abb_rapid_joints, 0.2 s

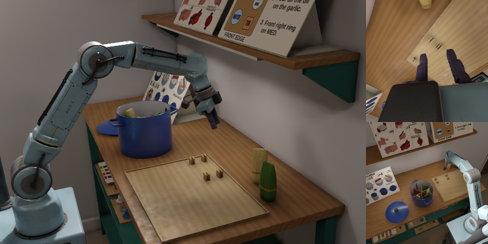R joints -2 31 -2 78 -31 65 26, 672 -33 215, 28 -20 -94, -61 -79 -1, 36. Torso joints 482. Camera 129 -1221 706, 31 88 -35, 93 -35 -5
MoveAbsJ [-1.8,30.6,-1.8,78.2,-31.1,65.2,26.3], vmax, fine, tool0;
g_MoveTo 36.2;
Set_torso [482.3];

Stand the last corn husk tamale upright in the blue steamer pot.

MoveAbsJ [1.1,33.8,-3.2,74.1,-31.0,63.0,25.6], vmax, fine, tool0;
